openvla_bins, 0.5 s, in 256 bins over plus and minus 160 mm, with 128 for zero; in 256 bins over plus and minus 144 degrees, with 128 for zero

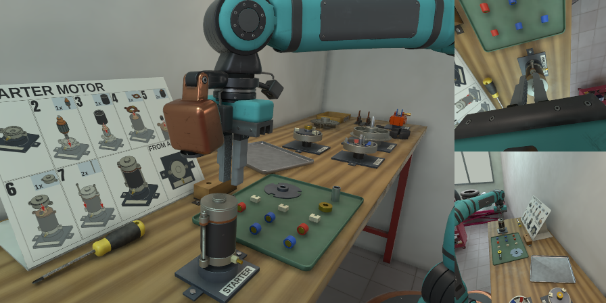R 6 37 501, -4 96 26, 80 18 -57, 13. Camera 339, 3 -96 -29

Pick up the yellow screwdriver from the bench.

47 142 158 117 126 137 108
